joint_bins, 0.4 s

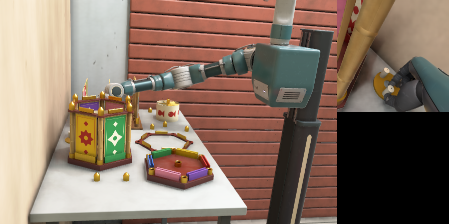R joints 65 26 -69 47 79 -31 -8, 785 -132 22, 19 18 -97, 91 34 24, 6, tips 15 30 124, 16 59 126, 6 43 74, -10 40 66, -22 40 59. Torso joints 630. Base. Camera 666 1198 514, -17 -95 -28, -99 15 7

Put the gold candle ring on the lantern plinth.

129 129 128 130 127 127 131 0 129 138 124 130 117 123 128 128 124 128 128 125 129 128 126 128 128 128 128
